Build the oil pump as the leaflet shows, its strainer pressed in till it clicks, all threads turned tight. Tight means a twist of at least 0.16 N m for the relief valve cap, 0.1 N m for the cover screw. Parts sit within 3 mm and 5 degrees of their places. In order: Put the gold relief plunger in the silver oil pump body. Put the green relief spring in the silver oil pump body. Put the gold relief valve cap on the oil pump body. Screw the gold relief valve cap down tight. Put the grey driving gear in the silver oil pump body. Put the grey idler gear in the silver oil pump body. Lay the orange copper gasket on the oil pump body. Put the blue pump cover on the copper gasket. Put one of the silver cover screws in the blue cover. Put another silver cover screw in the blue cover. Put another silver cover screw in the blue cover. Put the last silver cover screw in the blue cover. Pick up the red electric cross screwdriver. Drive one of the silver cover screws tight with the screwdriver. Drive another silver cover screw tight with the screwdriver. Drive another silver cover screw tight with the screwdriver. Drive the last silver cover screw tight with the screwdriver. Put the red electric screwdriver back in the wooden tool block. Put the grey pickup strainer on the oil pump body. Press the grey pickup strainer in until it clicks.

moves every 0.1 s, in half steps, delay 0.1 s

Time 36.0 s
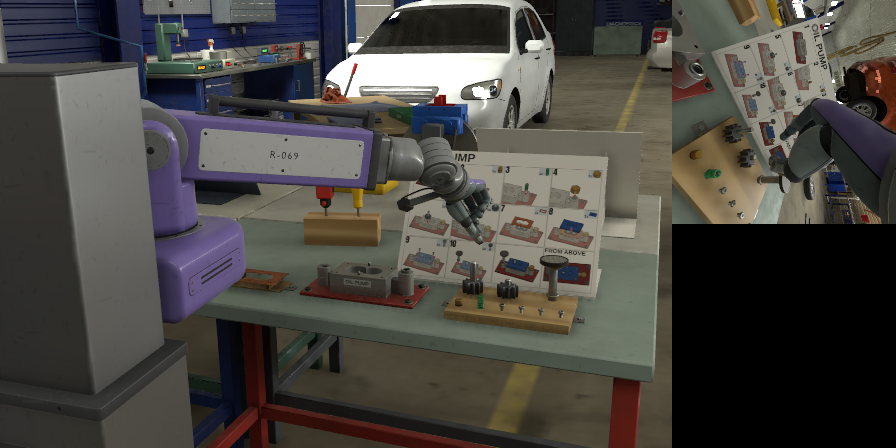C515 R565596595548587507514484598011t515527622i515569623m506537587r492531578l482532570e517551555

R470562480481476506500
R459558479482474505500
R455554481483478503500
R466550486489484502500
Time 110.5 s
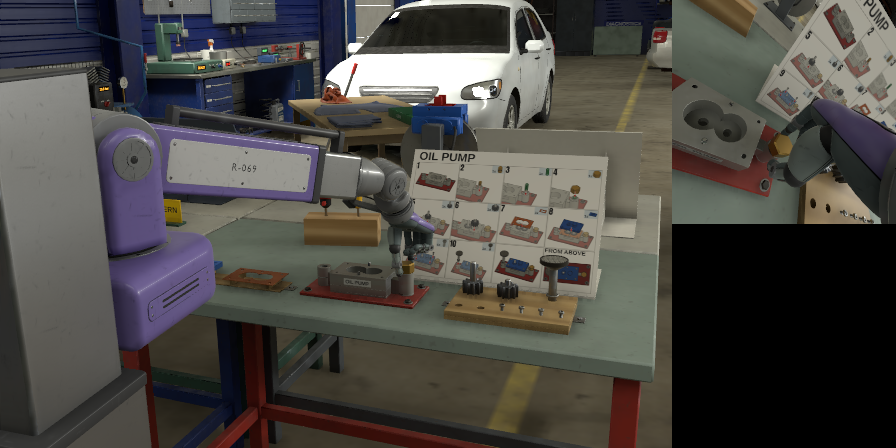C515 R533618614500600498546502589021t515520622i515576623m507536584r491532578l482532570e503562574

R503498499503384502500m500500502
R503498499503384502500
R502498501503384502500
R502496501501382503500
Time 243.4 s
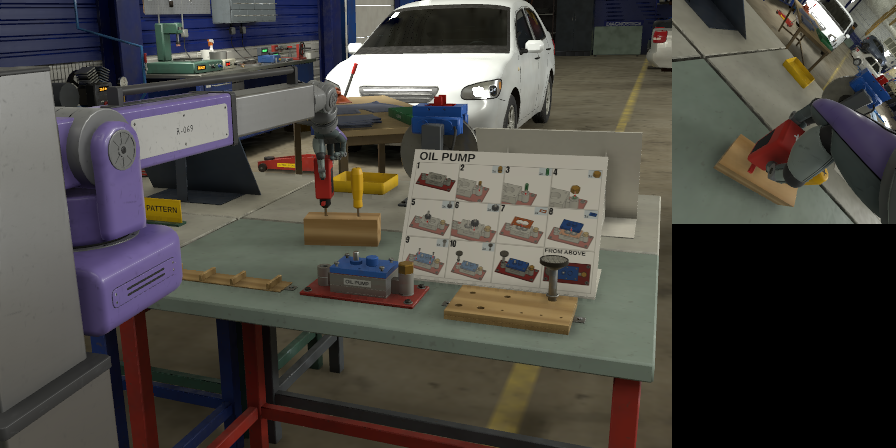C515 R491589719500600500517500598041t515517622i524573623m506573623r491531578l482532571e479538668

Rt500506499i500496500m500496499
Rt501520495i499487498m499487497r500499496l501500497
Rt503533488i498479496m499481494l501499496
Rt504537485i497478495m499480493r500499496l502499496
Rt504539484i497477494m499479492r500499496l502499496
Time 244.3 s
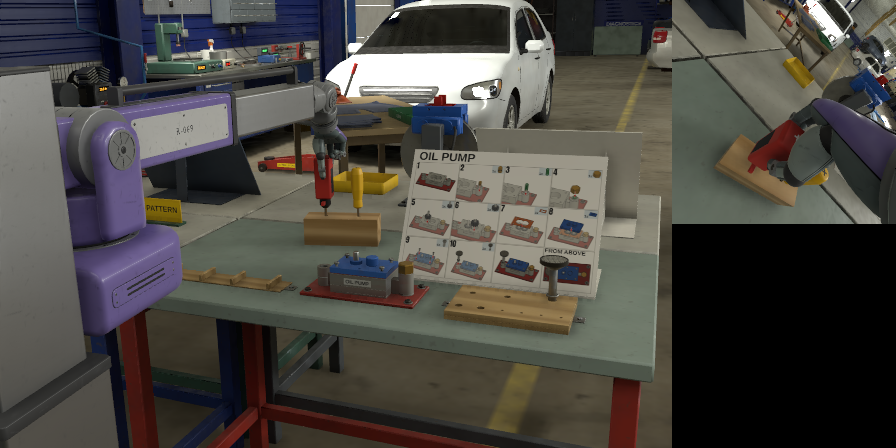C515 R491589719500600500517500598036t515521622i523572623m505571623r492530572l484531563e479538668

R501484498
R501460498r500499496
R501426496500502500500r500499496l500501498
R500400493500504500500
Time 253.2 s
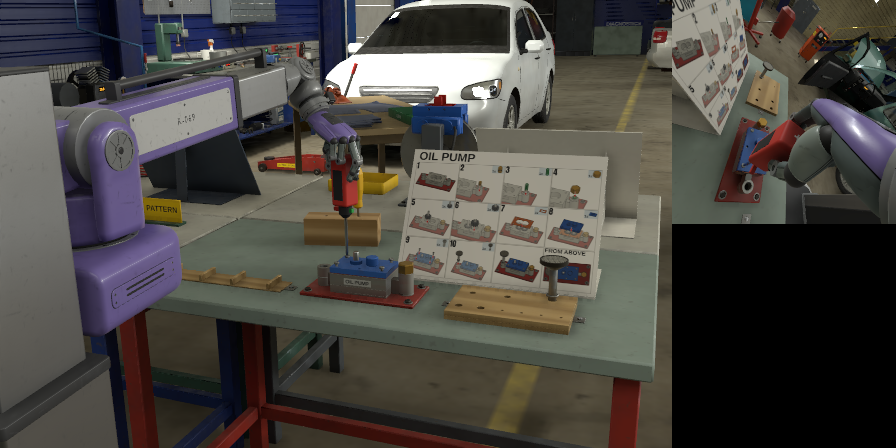C515 R503574637502600499574498433036t514520622i523571623m505571623r492529564l483531556e468526631

R501508498499502502500
R501510498
hold
hold
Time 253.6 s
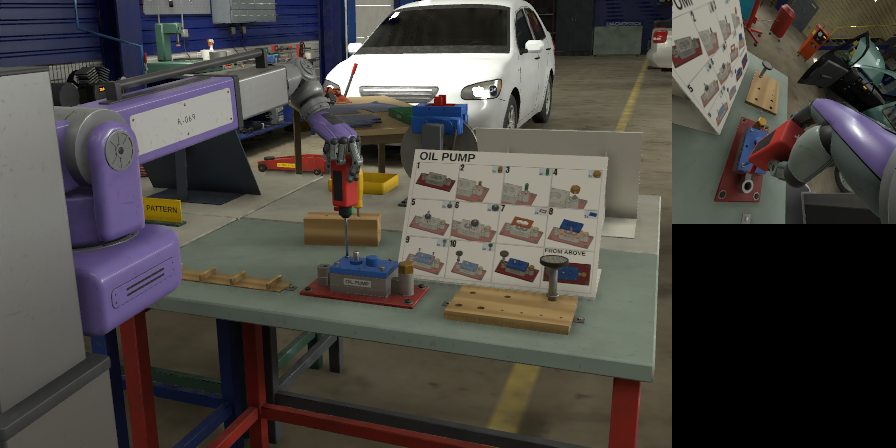C515 R503575637501600498574498432036t514520622i523571623m505571623r492529564l483531556e468526631

hold
hold
R500510500
R500510500500502500500
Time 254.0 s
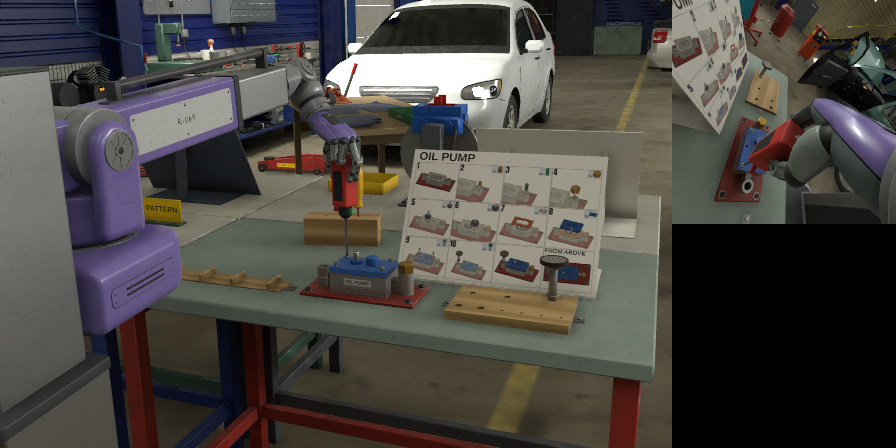C515 R503575637501600498574498432036t514520622i523571623m505571623r492529564l483531556e468527631

hold
Rt509539484
R499510497
R500498500500500500500t515539484
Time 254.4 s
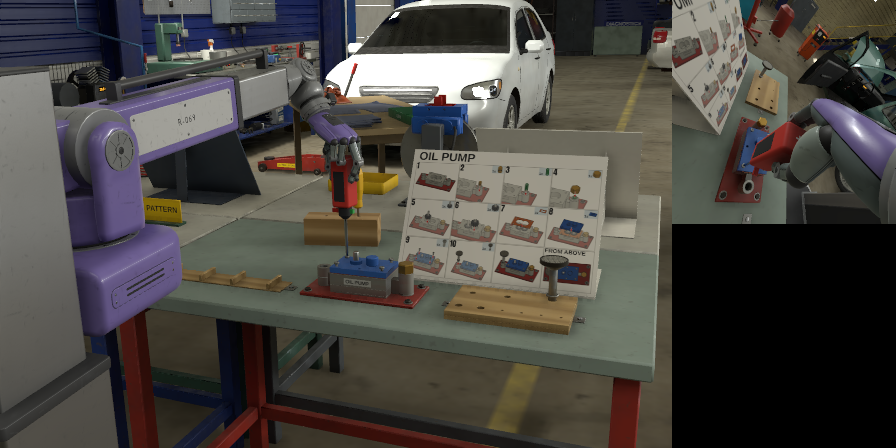C515 R503575637501600499574498432035t508521621i524569623m507572623r492529564l483531556e468527632

hold
R498498499t519539484i497481495
Rt520540483m498477491
hold
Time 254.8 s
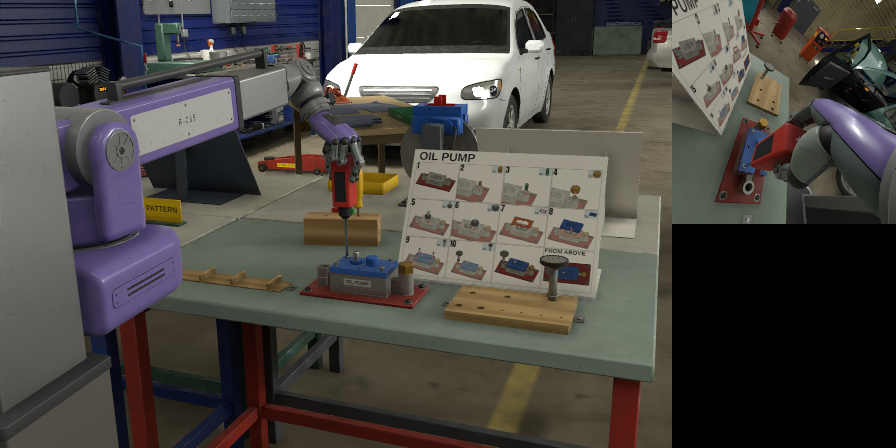C515 R503575637502600499575498434035t506520621i524568623m507572623r492529564l483531556e468527631

R499498497500502500500t521540482
R498498496500488500500
R497498498500474500500t523540482i497481494
R497496498499464502500
R497496498500460500500
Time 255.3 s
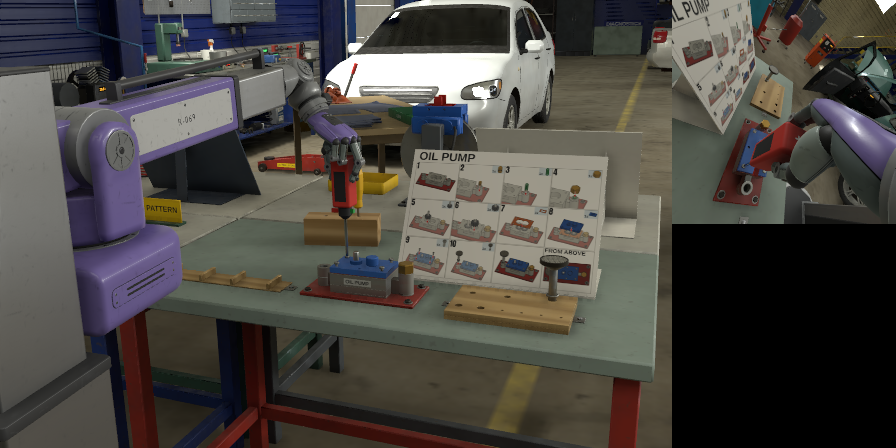C515 R503575637502600499581498441035t510520622i524569623m508572623r492529564l483531556e466527629

R499498497502458501500i496478493
R498496496502460501500
R498496496502460501500t510540482m498480492
R497492498501464498500
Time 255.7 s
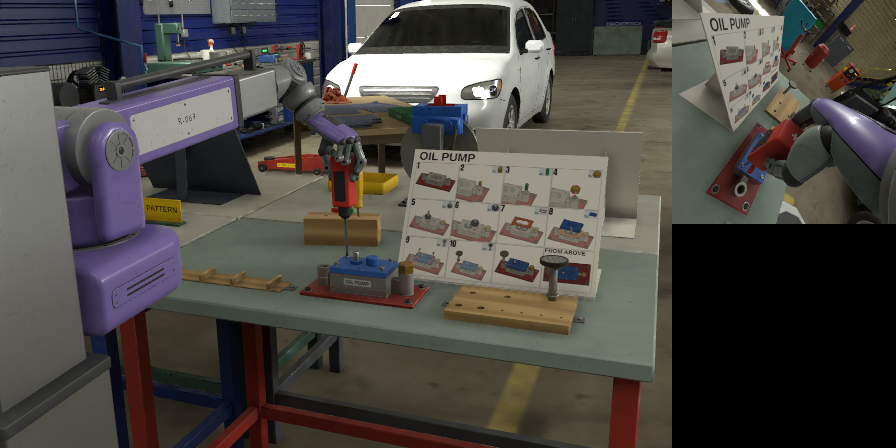C515 R503575637501600499594498466035t521520622i523571623m506569623r492529564l483531556e463527621

R497488498501476498500t504539483i499477494m499483493
R499484497t501539484m500485494
R509474494502504501500t498539484
R521472487502514501500
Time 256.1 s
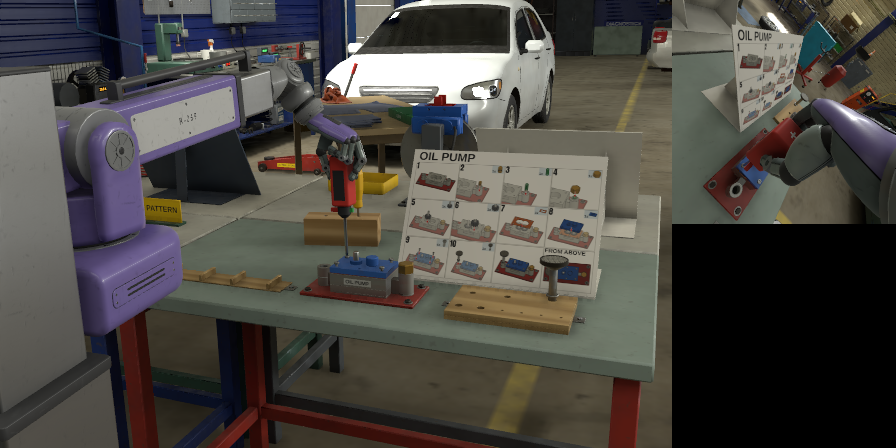C515 R502574637502600499599498483034t527520622i522571623m505567622r492529564l483531556e461526616

R539478478503526502500t495539484i499476494
R552484470503534502500
R560490466503540502500
R562492465502542501500t497538484m501484493
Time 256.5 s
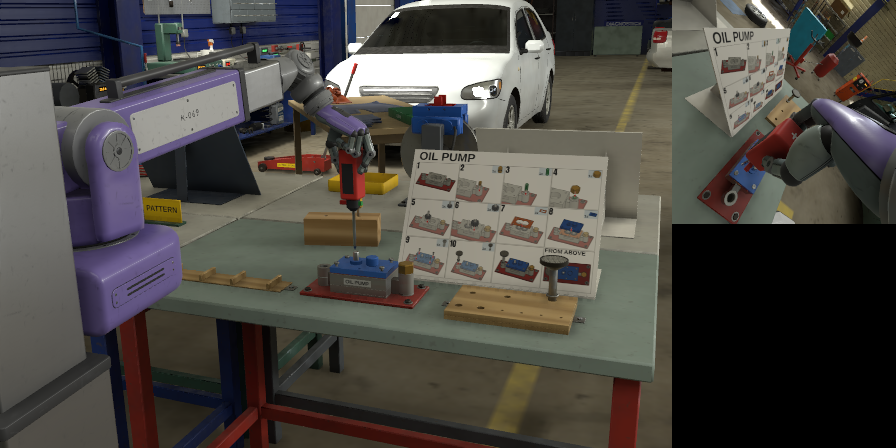C515 R508570634501600501595499470035t523520622i523572623m505568623r492529564l483531556e468523617

R562494465502542501500
R561496467502542501500
R553502468502536501500
R544508474502530501500
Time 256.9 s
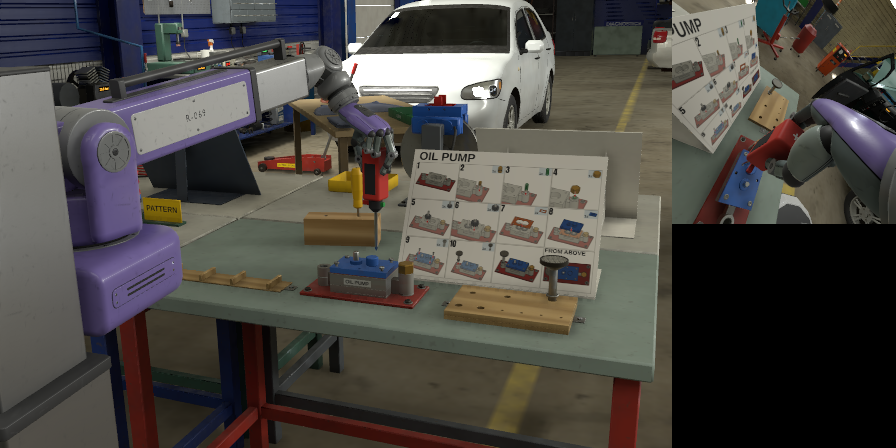C515 R520569628500600502584501445036t518520622i524571623m507570623r492529564l483531556e481522618

R527510482502518501500
R510506492500508500500
Rt501538484m499481492
R499498497
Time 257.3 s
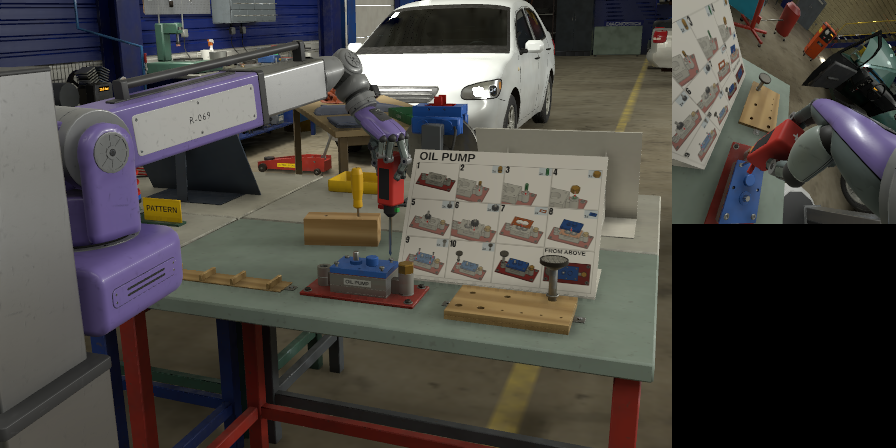C515 R526572624499600503575502434036t517520622i524571623m507571623r492529564l483531556e488523618

hold
hold
R503498499
R504500501
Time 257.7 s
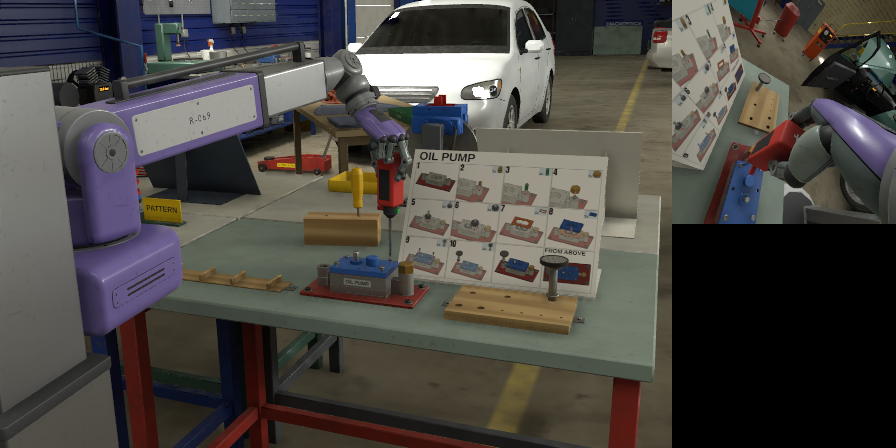C515 R526572624500600502575502434036t514520622i524570623m507571623r492529564l483531556e488523619

Rt506538484i497478494m498480492
hold
R498498499
hold
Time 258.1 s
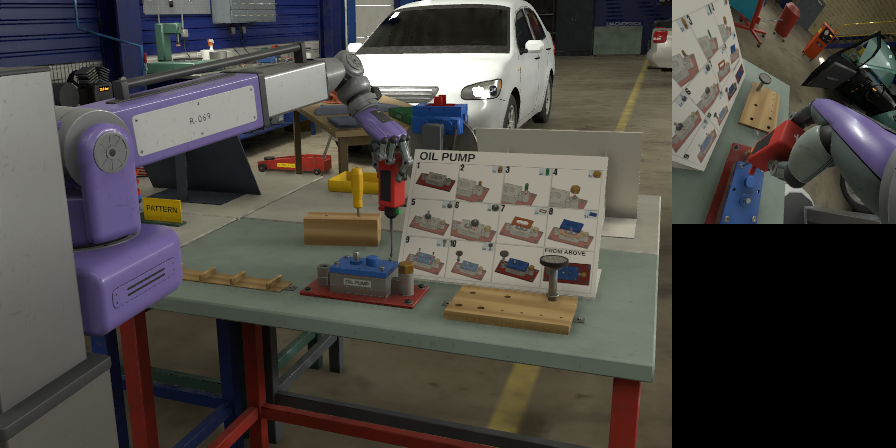C515 R527572625500600502575502434036t514520622i524571623m506571623r492529564l483531556e488524619

hold
R499496497
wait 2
R500494500
hold
R500498500
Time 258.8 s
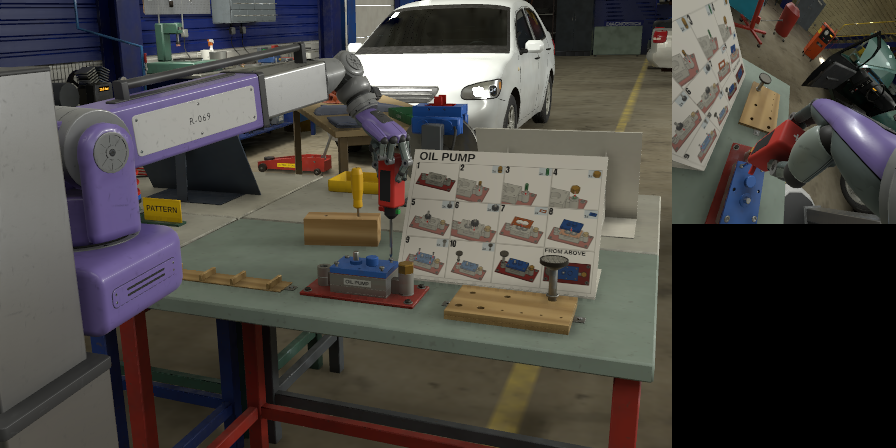C515 R527572625500600502575502434036t515520622i524571623m506571623r492529564l483531556e488524619

R501502498
R501504498
R499502497
hold
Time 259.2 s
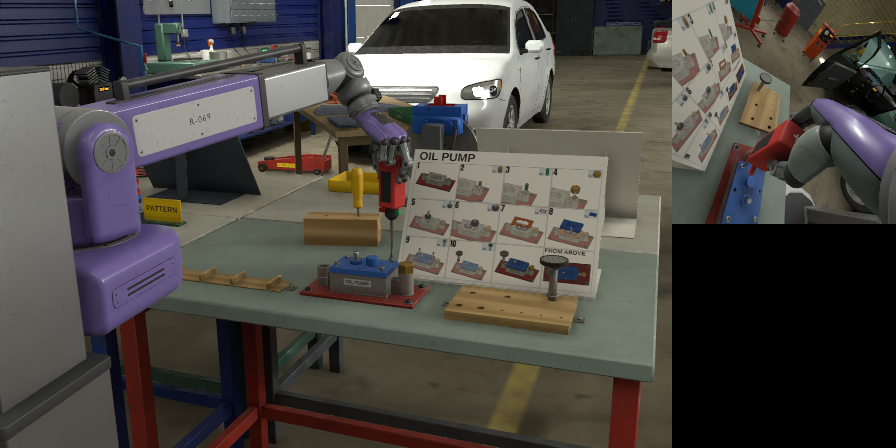C515 R527573625500600502575502434036t515520622i524571623m506571623r492529564l483531556e489524619

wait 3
R501502498
R501506498
hold
R498508499
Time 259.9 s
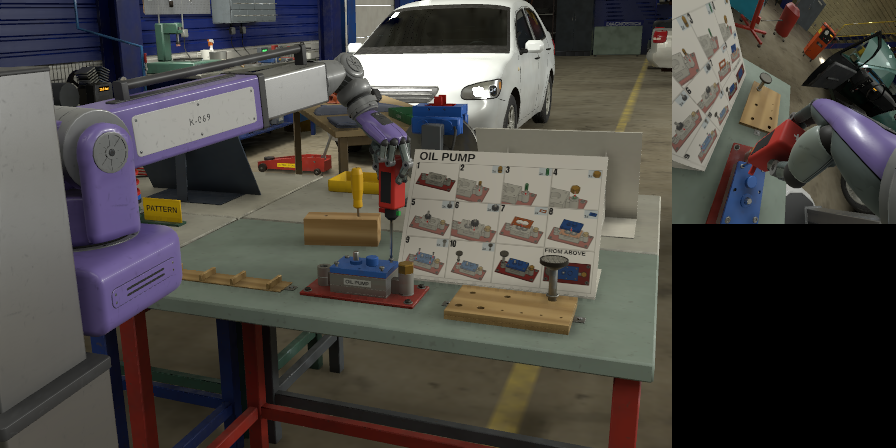C515 R527573625500600503575502434036t515520622i524571623m506571623r492529564l483531556e489525619

hold
R498508499500502500500
R500508500
R500510500
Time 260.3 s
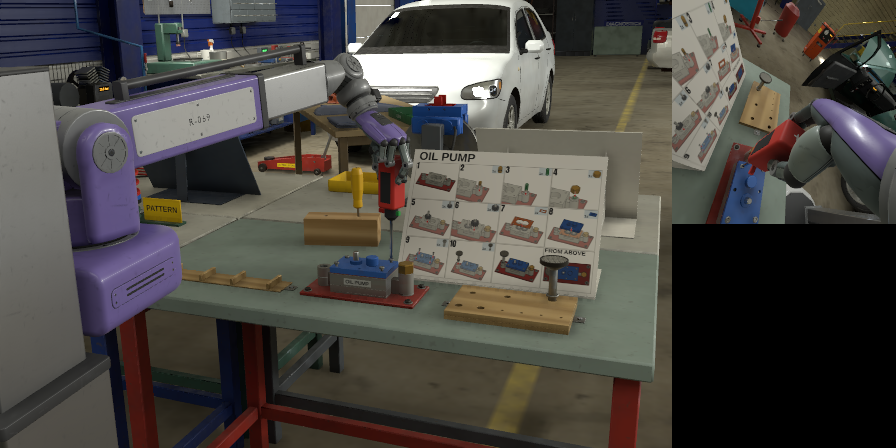C515 R527574625500600503575502433036t515520622i524570623m506571623r492529564l483531556e489525619

hold
hold
hold
hold
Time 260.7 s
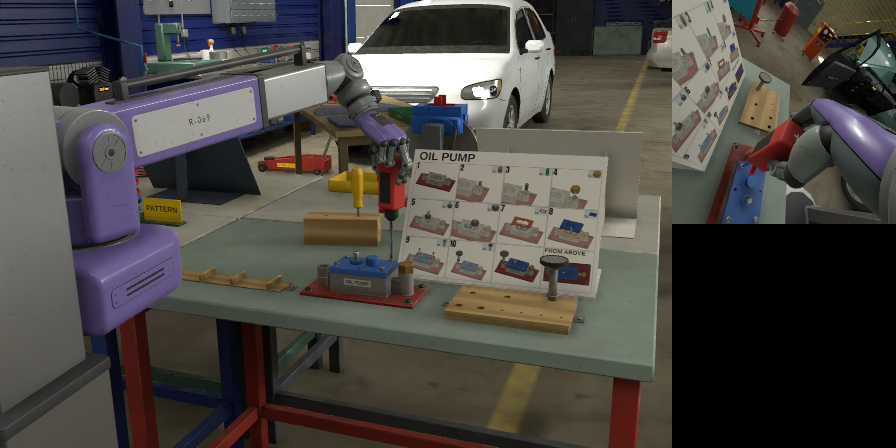C515 R527574625500600503574502433036t515520622i524570623m506571623r492529564l483531556e489525619

R500508500500502500500t506538485
hold
hold
R500508500
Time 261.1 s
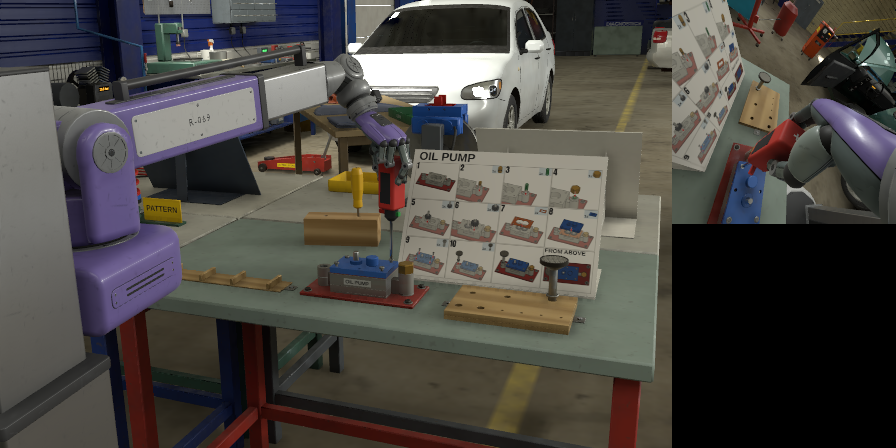C515 R527574625500600503574502433036t515520622i524570623m506571623r492529564l483531556e489525619

R501510498
hold
hold
R500506500499502502500
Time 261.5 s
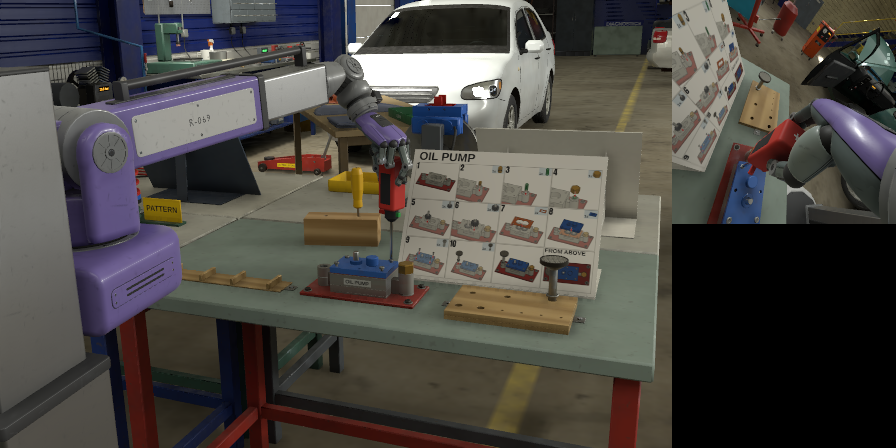C515 R527574625500600503574502433036t516520622i524571623m506570623r492529564l483531556e489526619

R500508500
hold
hold
R500510500
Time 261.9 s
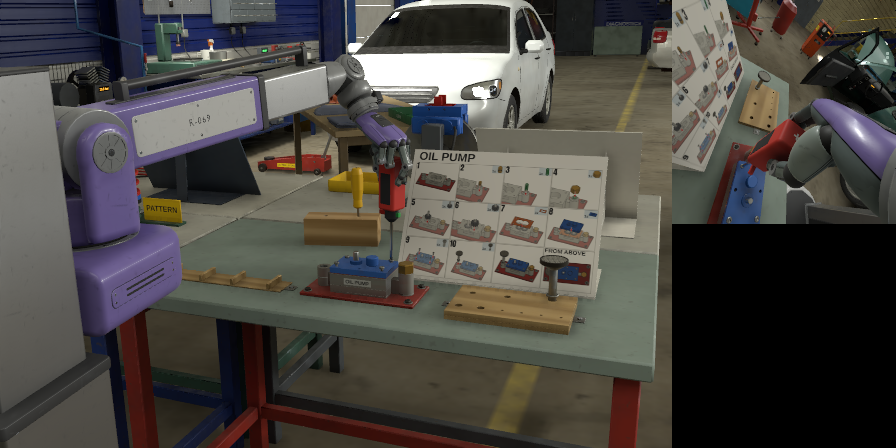C515 R527574625500600502573502432036t516520622i524571623m506570623r492529564l483531556e489526620

R500510500500502500500
hold
hold
hold
